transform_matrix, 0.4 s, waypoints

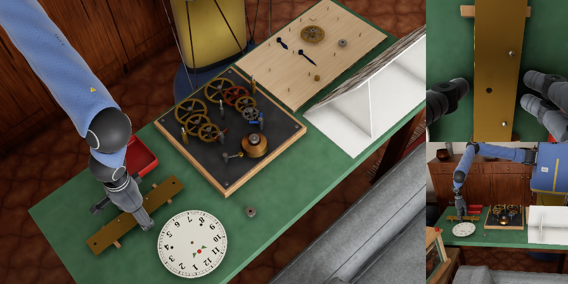R 827 -579 844, -3 -1 -100, -96 -29 3, 63, tips 0 -45 176, 15 41 178, -15 41 178. Camera 1396 -490 1929, -52 13 -84, 39 91 -10
matrix: 0.288 -0.957 -0.033 0.827 -0.957 -0.288 -0.008 -0.579 -0.002 0.034 -0.999 0.844; gripper: 0.063; thumb: 0.000 -0.045 0.176; index: 0.015 0.041 0.178; middle: -0.015 0.041 0.178

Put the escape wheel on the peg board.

matrix: 0.289 -0.957 -0.033 0.827 -0.957 -0.289 -0.008 -0.579 -0.002 0.034 -0.999 0.855; gripper: 0.066; index: 0.015 0.044 0.178; middle: -0.015 0.044 0.178
